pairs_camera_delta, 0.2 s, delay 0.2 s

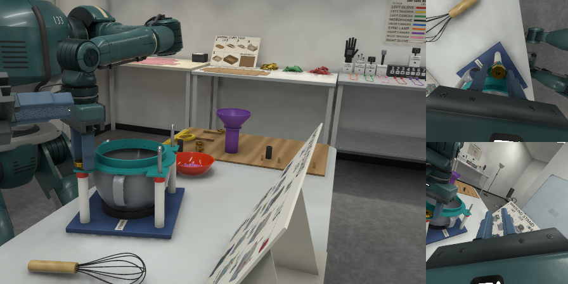R -222 -53 589, 79 -14 60, 47 -49 -73, 20. L -264 37 818, -5 96 28, -64 -25 73, 40. Base. Camera 439, 4 -96 -29

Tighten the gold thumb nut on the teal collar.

R: position x=+0 y=+0 z=+0 | L: position x=+0 y=+0 z=+0 rotation rx=+0.3 ry=-6.7 rz=-2.1
